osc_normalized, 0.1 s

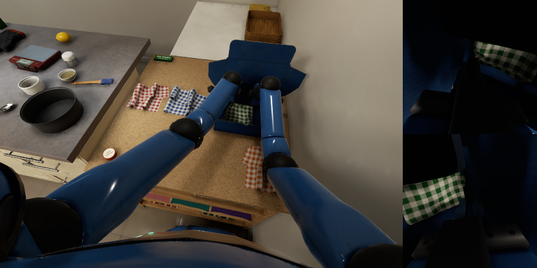R 765 -170 78, 49 7 -87, 87 -11 49, 16. L 774 -56 80, 49 -6 -87, -86 11 -49, 16. Base. Head 7 56. Camera 101 8 731, 55 7 -83, 12 -99 0

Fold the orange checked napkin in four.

[-0.030, 0.002, 0.054, 0.003, 0.026, 0.000, 0.66, -0.032, 0.000, 0.051, 0.004, 0.025, 0.000, 0.67, 0.000, 0.000, 0.000, 0.000, 0.000]
